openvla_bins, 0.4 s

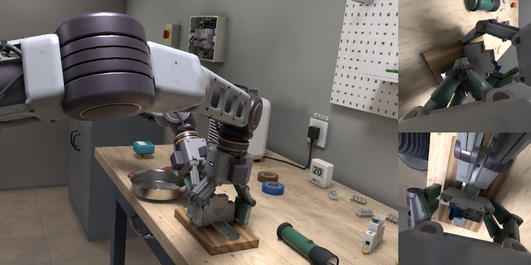R 39 180 863, -18 97 18, 88 8 47, 99. L 13 158 913, 26 84 -47, 36 -54 -76, 0. Camera 402, 9 -97 -22

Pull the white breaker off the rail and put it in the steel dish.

130 111 125 136 132 113 221 128 128 128 128 128 128 0
